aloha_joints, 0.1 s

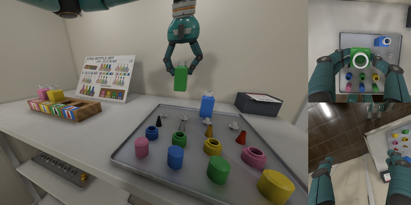R joints -15 141 45 87 -44 96 117, 398 -316 367, 0 0 -100, 0 100 0, 126, tips 0 -75 146, 12 74 147, -12 74 147. L joints 93 64 -64 101 -99 92 -15, 539 224 190, 30 9 -95, 31 -95 1, 39, tips 0 29 145, 12 -27 146, -12 -27 147. Torso joints 474. Base. Head 39 20. Camera 180 59 206, 73 59 -34, 63 -78 0
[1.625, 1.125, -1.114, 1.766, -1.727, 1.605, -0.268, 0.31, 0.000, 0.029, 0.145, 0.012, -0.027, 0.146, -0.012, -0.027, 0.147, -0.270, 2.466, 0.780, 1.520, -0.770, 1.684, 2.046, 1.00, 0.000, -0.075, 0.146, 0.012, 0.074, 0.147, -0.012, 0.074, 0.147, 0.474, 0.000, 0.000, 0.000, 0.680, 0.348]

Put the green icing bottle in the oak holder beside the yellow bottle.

[1.554, 1.282, -1.084, 1.894, -1.700, 1.570, -0.295, 0.19, 0.000, 0.014, 0.141, 0.012, -0.013, 0.143, -0.012, -0.014, 0.143, -0.270, 2.466, 0.780, 1.520, -0.771, 1.684, 2.046, 1.00, 0.000, -0.075, 0.146, 0.012, 0.074, 0.147, -0.012, 0.074, 0.147, 0.474, 0.000, 0.000, 0.000, 0.679, 0.348]
